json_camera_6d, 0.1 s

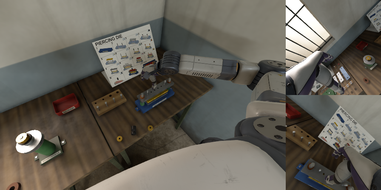R 31 -68 675, -2 60 80, -58 -66 48, 70, tips 15 4 125, 24 90 126, 6 90 126, -10 40 66, -21 39 60. L -595 82 105, 0 60 80, 41 73 -55, 96, tips 15 12 123, 21 -106 124, 4 -106 125, -13 -107 122, -28 -104 102. Base. Head -24 53. Camera 1513, 0 -60 -80
{"right": {"position": [0.031, -0.068, 0.675], "rotation": [-0.816, 0.454, -0.358, -0.578, -0.660, 0.480], "gripper": 0.070, "thumb": [0.015, 0.004, 0.125], "index": [0.024, 0.090, 0.126], "middle": [0.006, 0.090, 0.126], "ring": [-0.010, 0.040, 0.066], "little": [-0.021, 0.039, 0.060]}, "left": {"position": [-0.595, 0.082, 0.105], "rotation": [0.913, -0.326, 0.245, 0.407, 0.732, -0.547], "gripper": 0.096, "thumb": [0.015, 0.012, 0.123], "index": [0.021, -0.106, 0.124], "middle": [0.004, -0.106, 0.125], "ring": [-0.013, -0.107, 0.122], "little": [-0.028, -0.104, 0.102]}, "base": [0.000, 0.000, 0.000], "head": [-0.420, 0.929]}

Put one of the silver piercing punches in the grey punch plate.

{"right": {"position": [-0.032, -0.066, 0.670], "rotation": [-0.821, 0.452, -0.347, -0.570, -0.662, 0.486], "gripper": 0.070, "thumb": [0.015, 0.004, 0.125], "index": [0.024, 0.090, 0.126], "middle": [0.006, 0.090, 0.126], "ring": [-0.010, 0.041, 0.066], "little": [-0.022, 0.039, 0.059]}, "left": {"position": [-0.596, 0.082, 0.106], "rotation": [0.913, -0.326, 0.244, 0.407, 0.731, -0.547], "gripper": 0.096, "thumb": [0.015, 0.012, 0.123], "index": [0.021, -0.106, 0.124], "middle": [0.004, -0.106, 0.125], "ring": [-0.013, -0.107, 0.122], "little": [-0.028, -0.104, 0.102]}, "base": [0.000, 0.000, 0.000], "head": [-0.420, 0.930]}
